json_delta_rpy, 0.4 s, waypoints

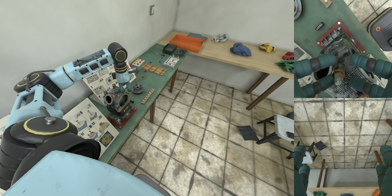R 419 -339 1138, 34 0 -94, 0 100 0, 112, tips 19 -66 131, 19 66 131, -19 66 131, -19 -66 131. L 438 385 1022, 0 0 -100, -67 -75 0, 18, tips 19 17 109, 19 -17 109, -19 -20 110, -19 17 109. Base. Head 31 49. Camera 119 43 1465, 56 34 -75, 52 -85 0

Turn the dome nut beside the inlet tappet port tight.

{"right": {"position": {"x": 0.6, "y": -2.0, "z": -0.8}, "rotation": {"roll": 0.1, "pitch": 0.0, "yaw": 0.0}, "thumb": {"thumb_x": 0.0, "thumb_y": 0.2, "thumb_z": 0.1}, "index": {"index_x": 0.0, "index_y": -0.3, "index_z": 0.1}, "middle": {"middle_x": 0.0, "middle_y": -0.3, "middle_z": 0.1}, "ring": {"ring_x": 0.0, "ring_y": 0.3, "ring_z": 0.1}}, "left": {"position": {"x": 12.7, "y": -4.2, "z": 0.3}, "rotation": {"roll": 0.0, "pitch": 0.1, "yaw": 0.0}, "grip": 0.15, "thumb": {"thumb_x": 0.0, "thumb_y": 0.0, "thumb_z": -0.1}, "index": {"index_x": 0.0, "index_y": -0.2, "index_z": -0.5}, "middle": {"middle_x": 0.0, "middle_y": 3.6, "middle_z": -1.3}, "ring": {"ring_x": 0.0, "ring_y": -0.3, "ring_z": 0.0}}}
